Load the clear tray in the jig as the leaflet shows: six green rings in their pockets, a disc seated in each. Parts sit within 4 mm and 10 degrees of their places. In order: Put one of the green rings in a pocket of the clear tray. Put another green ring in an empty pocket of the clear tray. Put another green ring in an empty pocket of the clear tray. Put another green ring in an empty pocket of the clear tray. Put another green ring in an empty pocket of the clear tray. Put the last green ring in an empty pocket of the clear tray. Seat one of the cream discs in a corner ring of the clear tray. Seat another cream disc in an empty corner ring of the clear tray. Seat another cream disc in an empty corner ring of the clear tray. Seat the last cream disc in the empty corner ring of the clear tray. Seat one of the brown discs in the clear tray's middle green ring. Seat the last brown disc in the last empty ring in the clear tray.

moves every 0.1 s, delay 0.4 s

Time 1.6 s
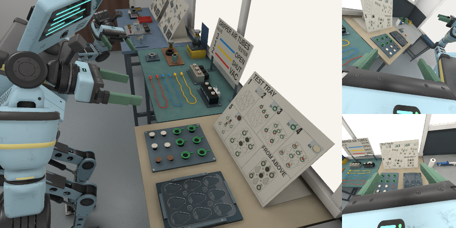C539 R478582370586540532538492408110e422625313 L448613496551535422429466438110e395653582

hold
B496500506
B487500521
B477499539
B470499550
B470499550
B476499539
B488499521
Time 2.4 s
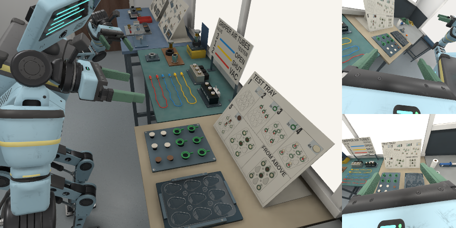C539 R478582375584540535542492409110e424625314 L443613499554536424432465436110e390653582

hold
hold
hold
hold
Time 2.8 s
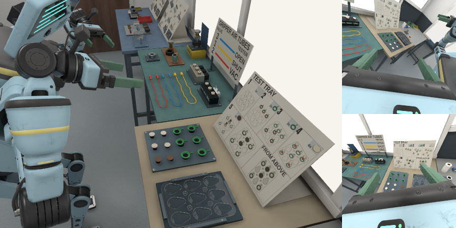C539 R474581387579540546553492416110e431625321 L422612506564535432441466427110e356653581

hold
hold
hold
hold
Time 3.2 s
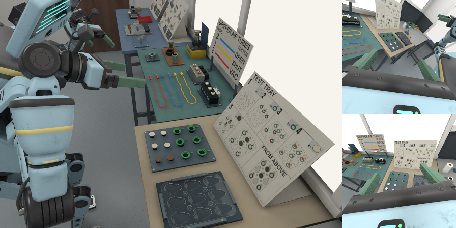C539 R476582387579540546553492416110e431625321 L424613507564535432441466427110e357653582

R503505503499500502500
R508513506499501504500
R516523512498502505500
R522532517497502507500
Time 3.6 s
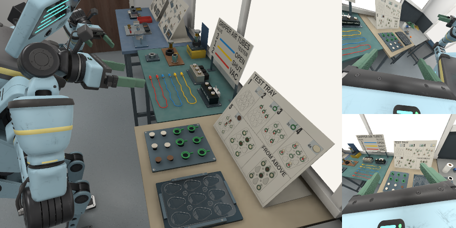C539 R475582387579540546553492416110e431625321 L424613506564535432441466427110e357653582

R525537519497502508500
R526538520497502507500
R526538520497501507500
R526539520497501508500
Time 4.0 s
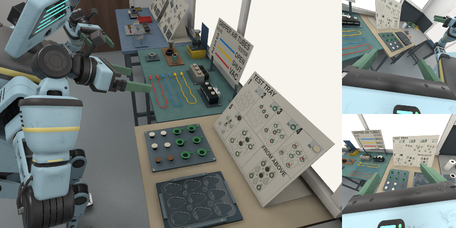C539 R482591392577548543552493415110e431625321 L424613506564535432441466427110e357653582

R526539520497502508500
R526538521497502507460
R527537521497502507460
R527539522497502508460
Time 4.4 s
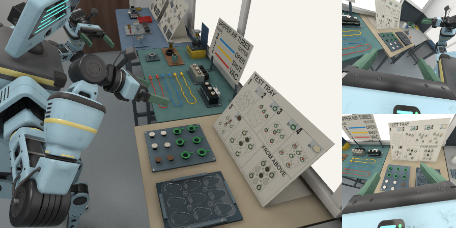C539 R492606400572557540551495414110e429621320 L424613506564535432441466427110e357653582

R527539522498501508460
R526539522498501507460
R526539521497502507464
R526539521497502507500
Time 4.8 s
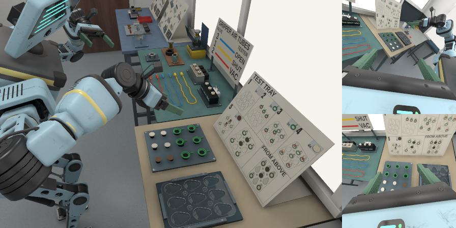C539 R505625409565569533548497412080e427590327 L424613506564535432441466427110e357653582

R526539522498502508500
R526539521498501508500
R525539520497501507500
R525539520497502507500
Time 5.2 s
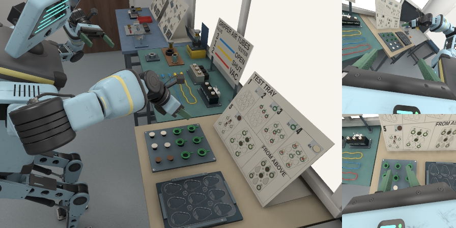C539 R515641417558576528546498411030e436582339 L424613506564536432441466427110e357653582

R524539520497502507500e530523535
R521537518498502507500e527531528
R515529513498501506500e520529519
R509518508499501504500e512521510
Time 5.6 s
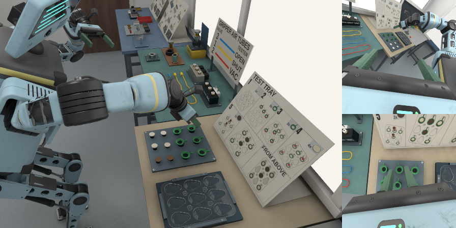C539 R526658426550584523544499410030e451581357 L424613506564536432441466427110e357653582

R504507504e505510504
R501502501e502504501
R501499500500500500500
hold
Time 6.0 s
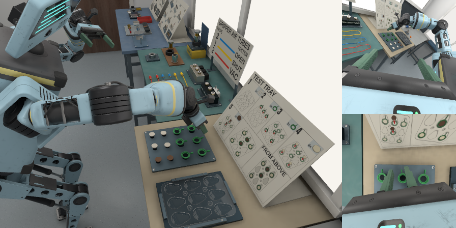C539 R534673432541589519542500409030e463594370 L424613506564535432441466427110e357653582

hold
R500508498500501500500
R500515496500502500500
R500518496500503500500
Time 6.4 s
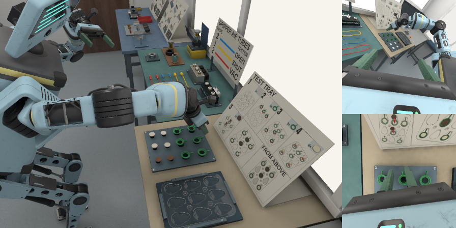C539 R534674432541589519541500409030e463595370 L424613506564535432441466427110e357653582

R500515497500503500487
R500510498
R500504500e501505498
R500501500e501505497
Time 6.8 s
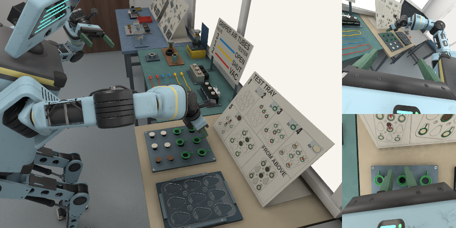C539 R534678431541590518539500408030e464596370 L424613506564535432441466427110e357653581

Re500502498
hold
R500500500500500500483
hold
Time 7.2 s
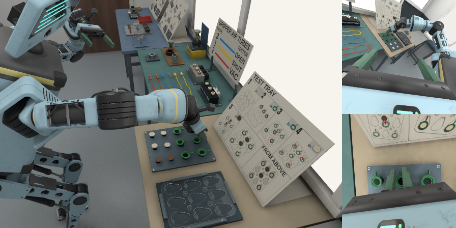C539 R534682431541590517538500407017e465598371 L424613506564535432441466427110e357653581

hold
hold
R500499500
R500494497
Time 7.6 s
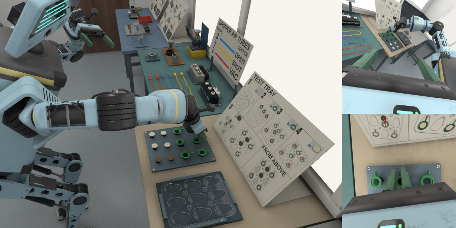C539 R534682431541590517538500407005e465599371 L424613506564535432441466427110e357653581

R501489492
R503484479500502499500
R505483467500503499500
R506486459500504499500
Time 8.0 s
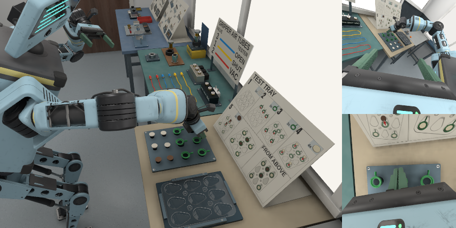C539 R534681431541590517538500407002e465599371 L424613506564535432441466427110e357653581

R506491455500504499500
R507495454500504499500e487508469
R507499453500504499500
R507503453500505499500
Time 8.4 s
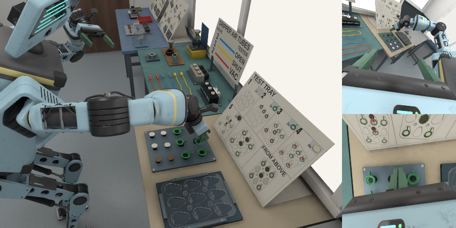C539 R536674417543589515534500406002e460596360 L424613506564535432441466427110e357653581

R506505454500505499500
R506508456500504499500
R506510459500504499500
R505511470500504500500
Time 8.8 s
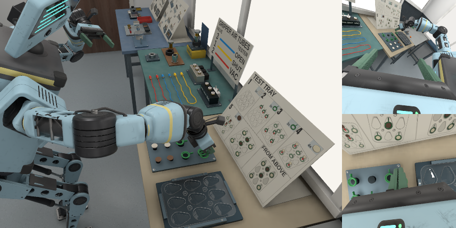C539 R539673399545588513529499404002e456599350 L424613506564535432441466427110e357653581

R503509483500503500500
R501505493
hold
hold
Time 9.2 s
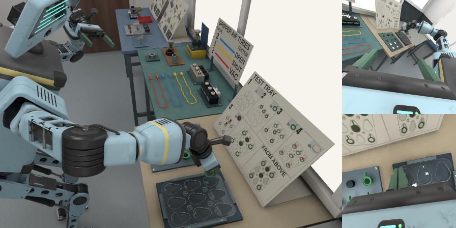C539 R541677381547588510522499402002e451603342 L424613506564535432441466427110e357653581

R500505501
R499509501
R499509500501499500500
R500508500
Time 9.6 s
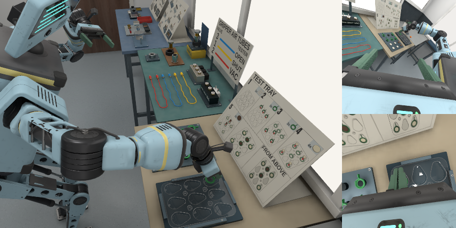C539 R541678378547588509520499402002e450605341 L424613506564535432441466427110e357653581

hold
R500502501500500500514
R500500501500500500513
hold
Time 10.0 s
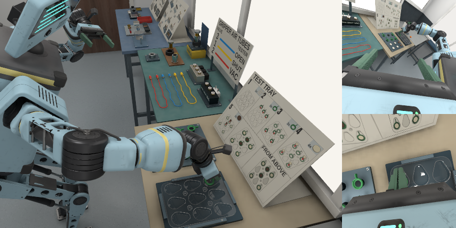C539 R541682378547588510521500402002e451605341 L424613506564535432441466427110e357653581

hold
R500499500
R498493502
R495486507
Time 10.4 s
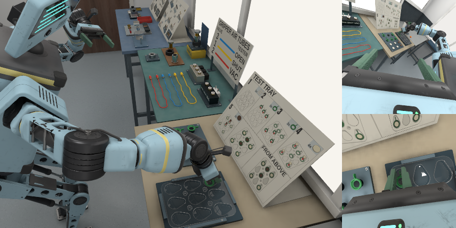C539 R541683378547588510521500402015e451606341 L424613506564535432441466427110e357653581

R488480519500499500500e495492497
R480479531499498501516e496491499
R474484540499497502500
R472493544499497502500
R472503544500497502500
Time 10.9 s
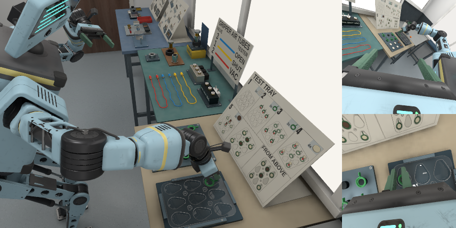C539 R539679381547588511521500402015e450605340 L424613506564535432441466427110e357653581

R475509540500497502500
R482512528500498502500
R489512516500498502500
R495508507
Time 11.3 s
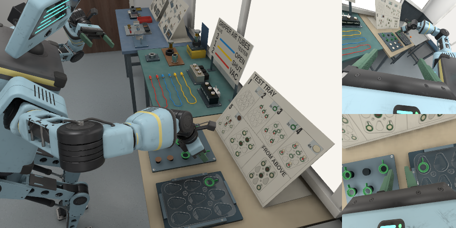C539 R527674401544589512526500403031e451598344 L424613506564535432441466427110e357654582

hold
hold
hold
R501506500500501500500
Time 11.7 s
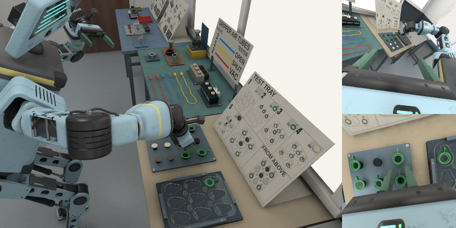C539 R521678409542590513529500404031e453597348 L424613506564535432441466427110e357654582

R501511500499502500487
R500509500499502500500
R500504500
hold
hold
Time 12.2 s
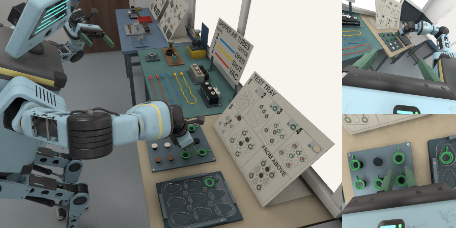C539 R522680409542590512528500404031e454598349 L424613506564535432441466427110e357654582

R500500500500500500483
hold
hold
hold
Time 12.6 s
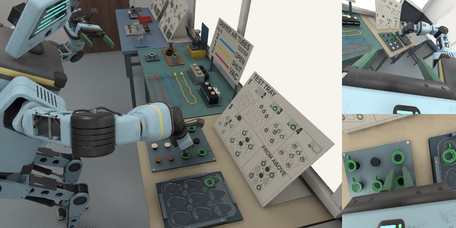C539 R522682409542590511526499404018e455598350 L424613506564535432441466427110e357654582

R501499500
R502494497
R505487491
R511483478500501499500
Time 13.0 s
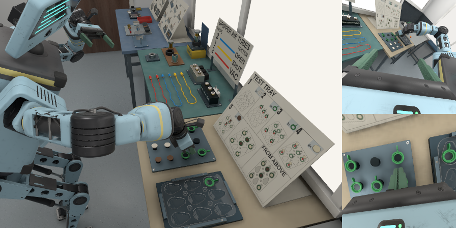C539 R522682409542590511526499404002e455598350 L424613506564535432441466427110e357654582

R518483464e488508479
R522488456501502499500
R524495452
R525501452500502499500
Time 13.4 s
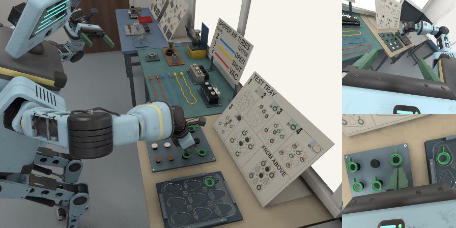C539 R523678407542590511526499404002e454597348 L424613506564535432441466427110e357654582

R525504453500502499500
R524509454500502499500
R522512458500501498500
R515512470500501498500
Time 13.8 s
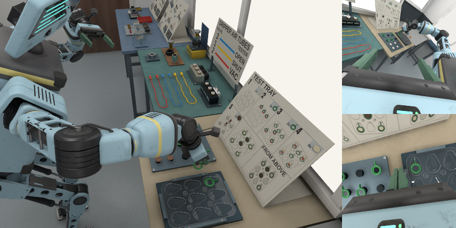C539 R534674384544589511524500403002e448602339 L424613506564535432441466427110e357653582

R509510483
R504506492
hold
R500500500
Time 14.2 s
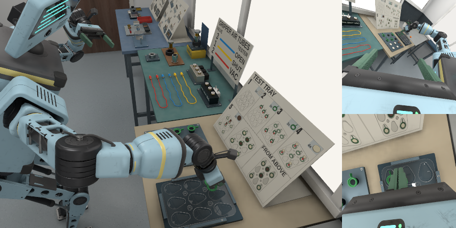C539 R542678368546588510522500402002e448606337 L424613506564535432441466427110e357653582

hold
R500501501
R500505501500501500500
R500509500
R500507500
R500503500500500500514
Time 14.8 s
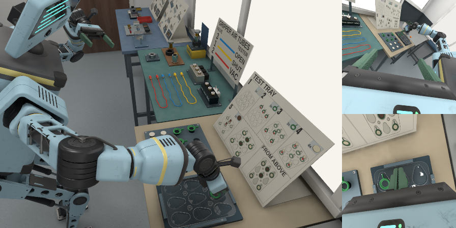C539 R544680365546588510521500402002e449608338 L424613506564535432441466427110e357653582

R500501500500500501513
hold
R500500501
R500499501
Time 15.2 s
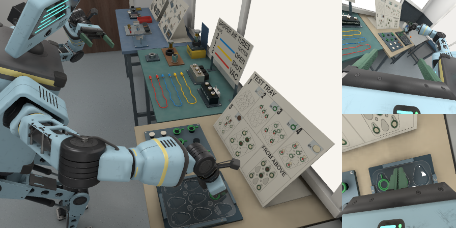C539 R544683365546588509520500402002e449608338 L424613506564535432441466427110e357653582

R499493503
R498487509
R497482522500501500500e501493503
R496480536500502500516
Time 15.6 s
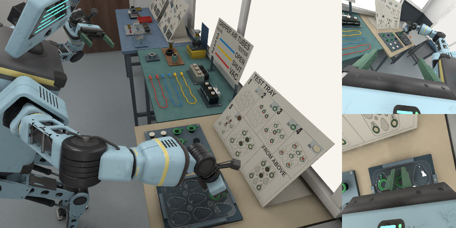C539 R544683365546589509520500402015e450608339 L424613506564535432441466427110e357653582

R495484546500503500500
R494490550500503501500
R493496551500503501500
R493501551500503501500
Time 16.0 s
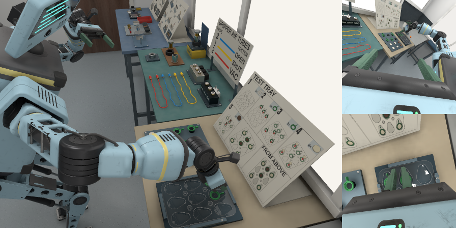C539 R543678370546588509520500402015e449606339 L424613506564535432441466427110e357653582

R494506549500503501500
R495510545500503500500e515496531
R496511533500502500500
R497511519
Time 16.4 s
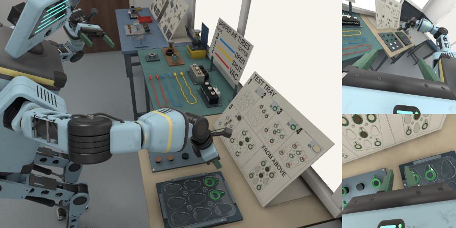C539 R541673394546589507515500401031e456597352 L424613506564535432441466427110e357653582

R499506508
hold
hold
R500506499500501500500
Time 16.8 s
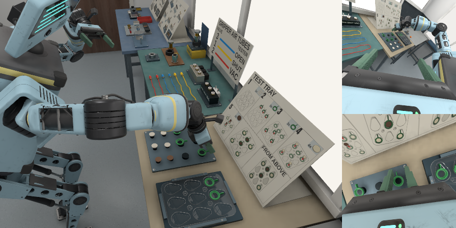C539 R539677411545589505511500401031e461596363 L424613507564535432441466427110e357653581

R499511498500501500487
R499510499
R500504500
hold
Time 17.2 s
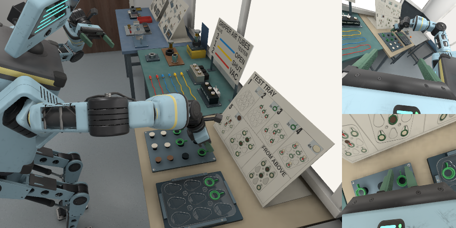C539 R539678412545589505511500401031e461596363 L424613506564535432441466427110e357653581

hold
R500500500500500500483
hold
hold
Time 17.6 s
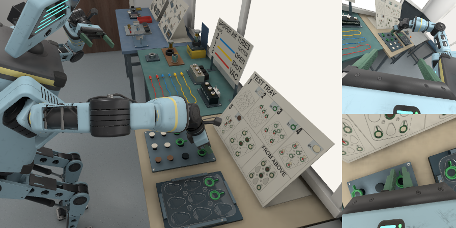C539 R538682412545589505510500401018e462597364 L424613506564535432441466427110e357653581

hold
R501497497
R501491493
R502486483500499500500
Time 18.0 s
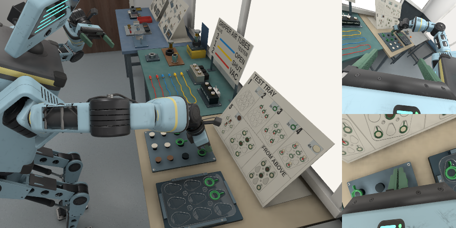C539 R538682412545589505510500401002e462597364 L424613506564535432441466427110e357653581

R504484468500498500500
R506486456500498499500
R507490450500498499500
R508495448500498499500e484514468
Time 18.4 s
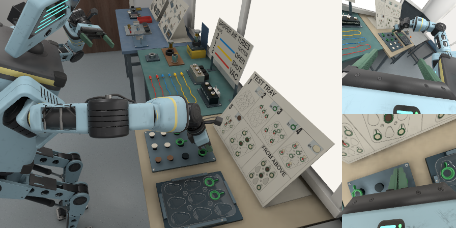C539 R539678408545589505511500401002e460597360 L424613507564535432441466427110e357653581

R508499448500498499500
R508503448501497499500
R508504448
R507508449500498499500
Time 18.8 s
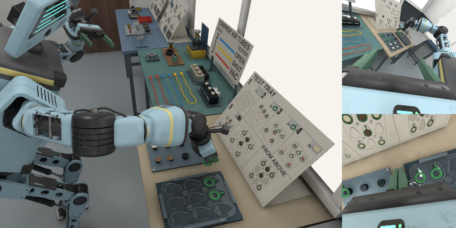C539 R542673387546588506514500401002e453600347 L424613506564535432441466427110e357654581

R507511452500497499500
R506512460
R504510474500499499500
R502507487499499499500
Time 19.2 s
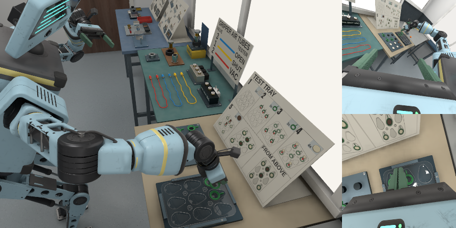C539 R544675367547588509517501401002e449605339 L424613506564535432441466427110e357654582

hold
hold
R500500500
hold
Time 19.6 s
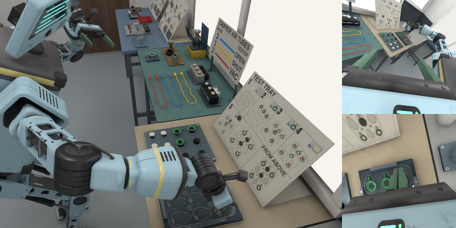C539 R546680352548587510520500402002e447610335 L424613506564535432441466427110e357654582

R500503500
R501507501
R501508501500499500500
R501505500
R501502499500500500515
R500500500500500500513
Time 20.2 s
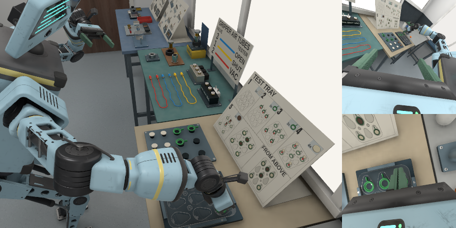C539 R546681352548587510520500402002e447611336 L424613506564535432441466427110e357654582

hold
hold
R500497502
R499492507
